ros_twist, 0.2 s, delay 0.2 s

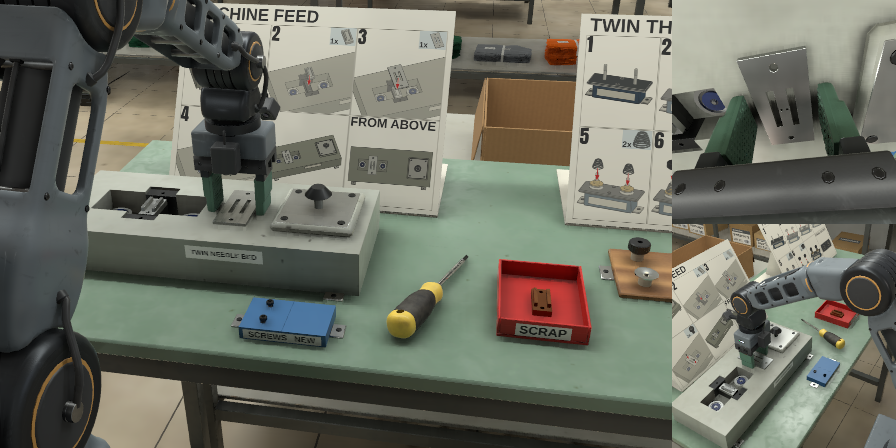R 534 -52 74, -1 0 -100, -4 -100 0, 55. Base. Camera -324 -314 516, 87 13 -48, 15 -99 -1

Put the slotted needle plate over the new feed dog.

twist: {linear: {x: 0.000, y: 0.000, z: -0.002}, angular: {x: 0.00, y: 0.00, z: 0.00}}
gripper: {position: 0.015}
cmd_vel: {linear: {x: 0.000, y: 0.000}, angular: {z: 0.00}}
